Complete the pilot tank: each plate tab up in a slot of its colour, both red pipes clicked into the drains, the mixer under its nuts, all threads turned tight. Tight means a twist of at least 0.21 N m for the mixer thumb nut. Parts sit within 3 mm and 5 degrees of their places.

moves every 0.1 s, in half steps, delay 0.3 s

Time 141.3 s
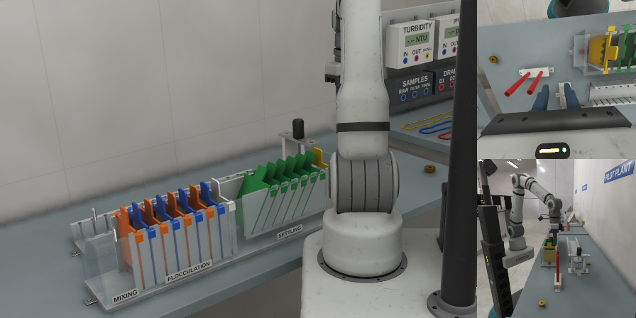C520 R566598601500600500416500445030e553502517

R513504518
hold
hold
R500498500
R501502501
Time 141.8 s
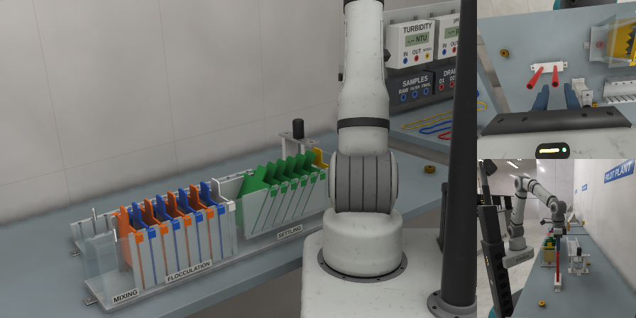C520 R573600610500600500416500445030e557507526

R503518500
R506534500
R504544499501502499500
R503542497
R500526497
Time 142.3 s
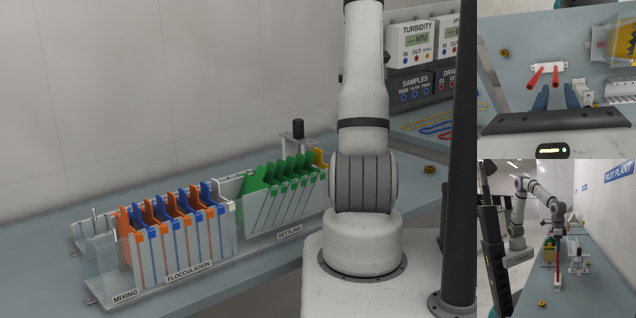C520 R574603610500600500416500445030e557507528

hold
hold
R499498501500500500470
hold
hold
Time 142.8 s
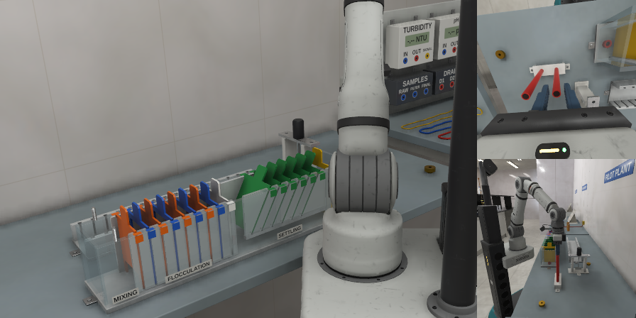C520 R574609610501600501416501446030e557508529

hold
hold
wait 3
R500470500
R500438500
R500404500
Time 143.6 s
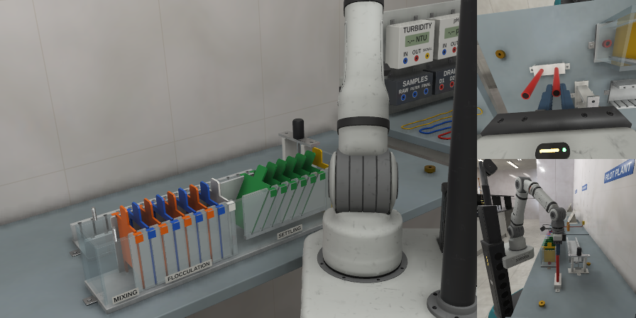C520 R574609610501600501416501446014e557508529

R500390500
R497382500
R492382494
R477392480
R458406463
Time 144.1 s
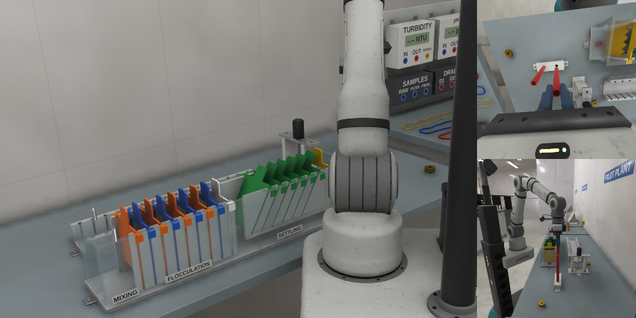C520 R574589610501600501416501446014e556504522

R435434443
R420462430497498500500
R413486422
R412496421
R412500418
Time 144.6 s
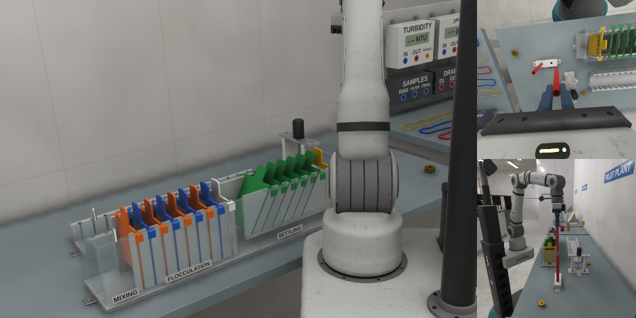C520 R564566601501600501416501446014e551499508

R410500419
R410500419
R410500419
R410500419
R410500419
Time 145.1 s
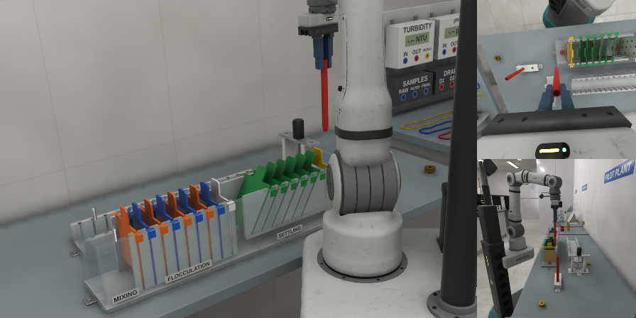C520 R542565581501600500416501445014e547496488

R409500421
R410502419
R410502419
R410500419
R409500421
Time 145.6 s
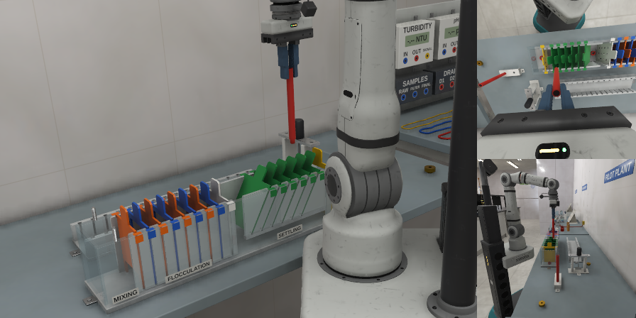C520 R519565561501600500416501445014e551496474

R409502421
R409510421499498501500
R415524424
R433556442
R458584463
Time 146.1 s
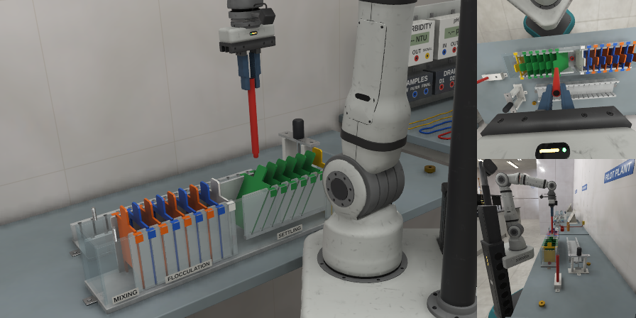C520 R497566541501600500416501445014e557496472

R481590482
R492576494
R497544500
hold
hold
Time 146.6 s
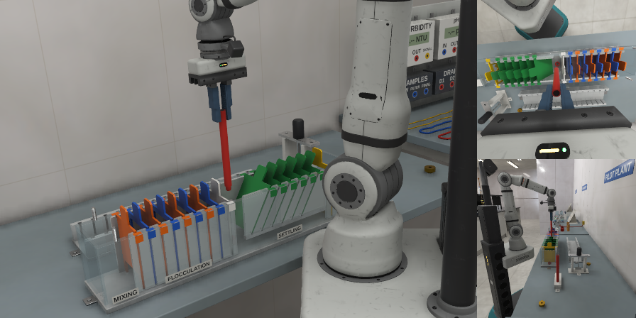C520 R485582530500600500417500445014e554496477

hold
R500500500
R500506500
R500536500
R500568500503502500500
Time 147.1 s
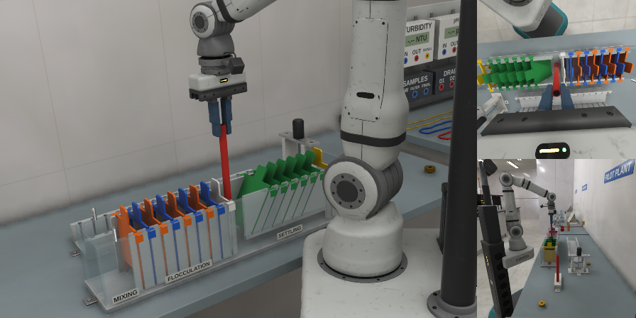C520 R485586531500600500417500445014e553496477

R499590501
R499588499
R500566500501500501500
R500542500
R500526500
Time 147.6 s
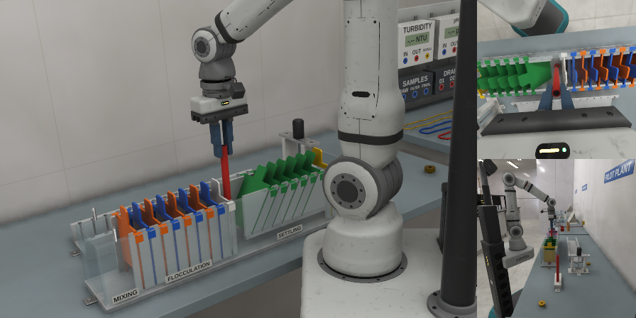C520 R484602531500600501416501445014e547496482

R500522500
R500520500
R500518500
R500518500
R501522499
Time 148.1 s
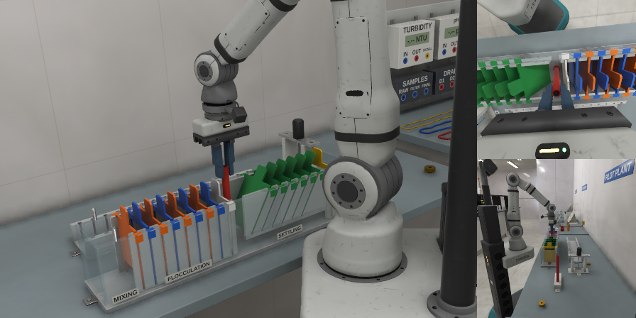C520 R484610531499600501416500445014e544496485

R501524499
hold
hold
R501510499
R501498499
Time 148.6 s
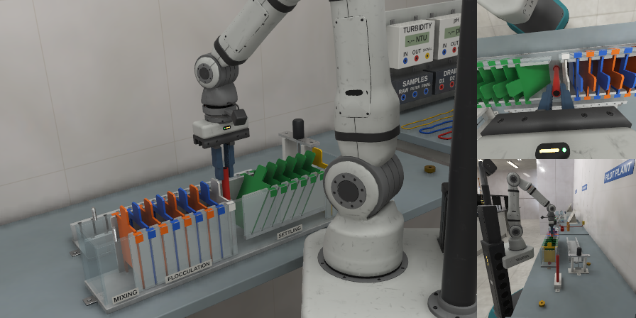C520 R484610531499600502416500445014e543496485

R501494499
hold
hold
R503498497
R503500497499500499510
hold
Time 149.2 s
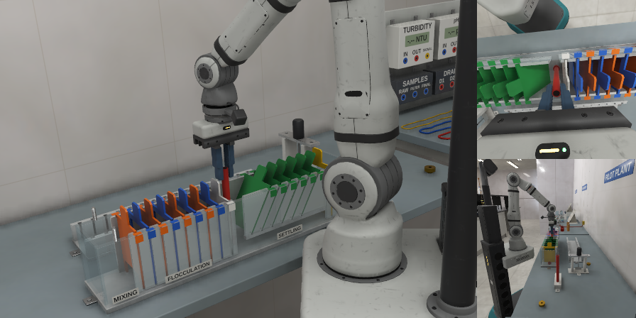C520 R484610531499600502416500445014e543496485

hold
hold
R500496500
R500474500
R503452506500500500505
R516440529
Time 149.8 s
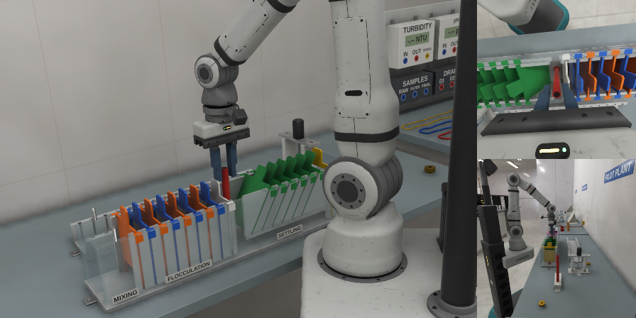C520 R484610531500600501416500445024e543496485

R532446560
R548462583
R561480594
R572490591
R581492586
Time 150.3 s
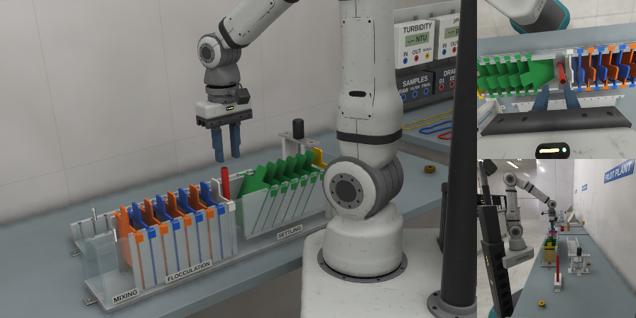C520 R489599538499600501416500445029e548496482

R593494572
R602494564
R603498560
R602500564
R599502570
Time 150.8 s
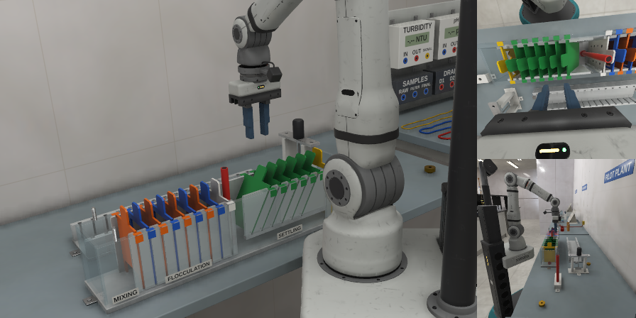C520 R511596560499600501416500445029e546496485

R597502574
R595500575
R594502574
R594502577
R594504577500500500500
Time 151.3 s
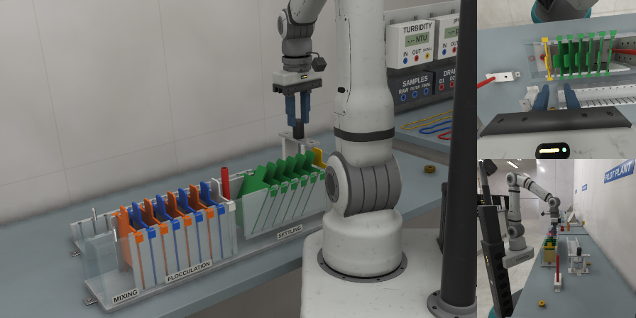C520 R534595576500600501416500445029e546496495

R594506577
R593510575
R592512578
R594512577
R594514577500502497500
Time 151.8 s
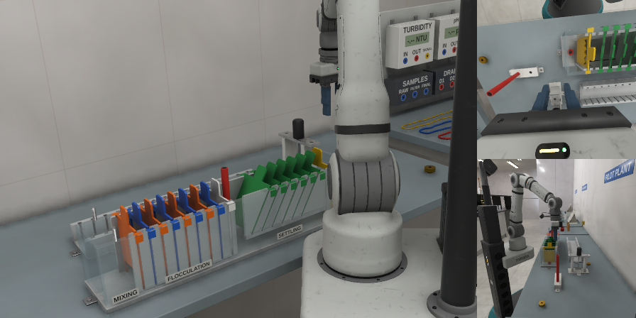C520 R557596594499600500416499445029e551500512

R590514572
R576512563
R558510550
R533506527
R511502512
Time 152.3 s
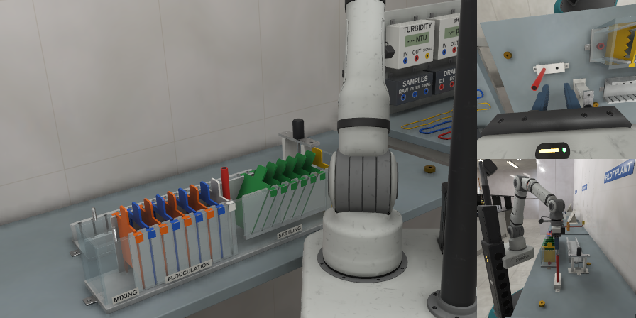C520 R580599613500600500416500446029e560509530

hold
hold
hold
R500520500
R500538500
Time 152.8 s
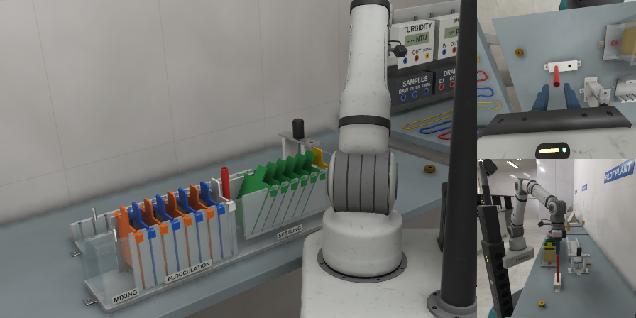C520 R586599618500600500416500446029e562511533

R500548500
R500542500
R500526500
R500510500
hold
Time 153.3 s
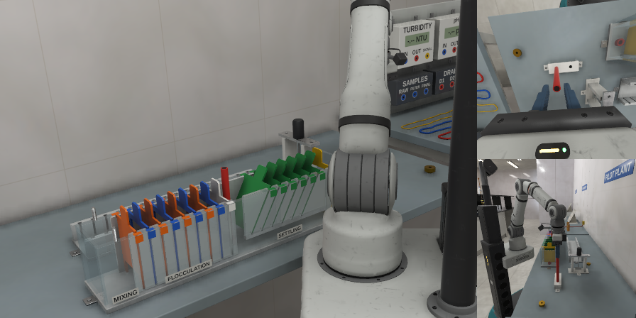C520 R586606618500600500416500446029e563513536

R499498499501500499470
R500500500
hold
hold
hold
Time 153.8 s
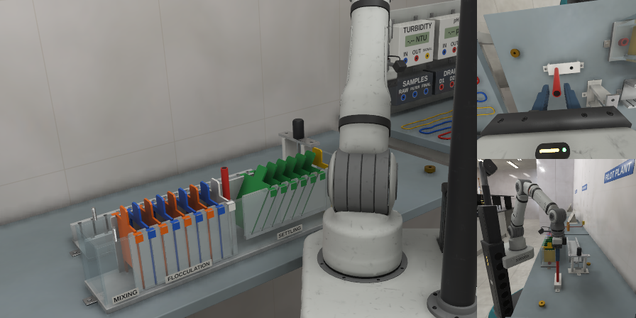C520 R586609618501600501416501446028e563513536

hold
hold
hold
R500470500
R500438500
R500406500
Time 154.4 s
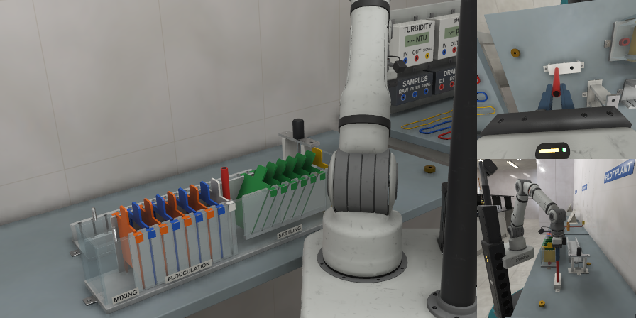C520 R586609618501600501416501446014e563513536

R499394499
R497384500
R492386494
R477402475499498501500
R457424450
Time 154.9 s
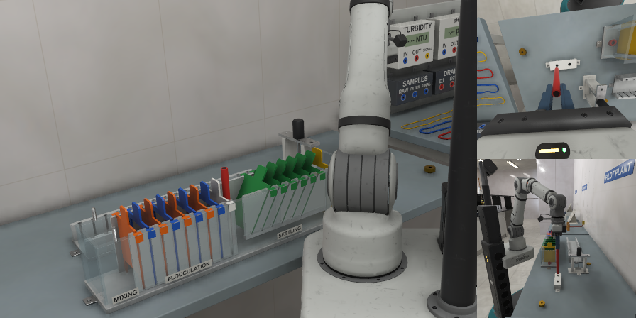C520 R586587618501600501416501446014e561509530

R437454428
R428482417
R424498413
R425500411
R424498410
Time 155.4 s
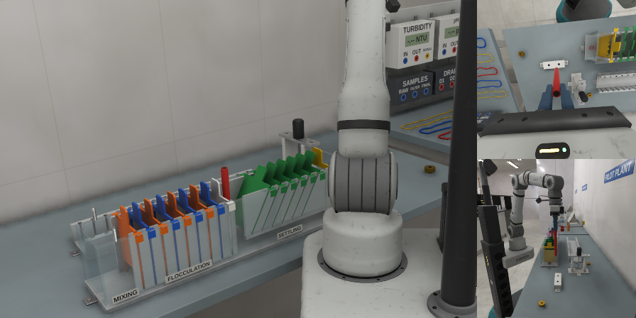C520 R574571605501600501416501446014e555501515

R424500410
R425500411
R428506414499498501500
R437532428
R453562445
